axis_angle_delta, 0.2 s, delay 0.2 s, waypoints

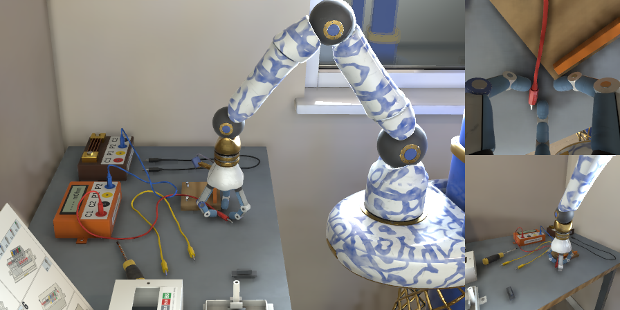R 448 -130 5, 3 -6 -100, -98 -19 -2, 36, tips 0 -26 132, 22 13 133, -22 13 133. Base. Camera 757 1198 833, -22 -87 -44, -97 24 1

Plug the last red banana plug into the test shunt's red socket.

position: 0.0 0.1 -0.6; rotation: -0.07 -0.45 0.89 0.2; gripper: 3.6; thumb: 0.0 0.1 0.0; index: -0.1 -0.1 -0.1; middle: 0.0 0.0 0.0
base: 0.0 0.0 0.0
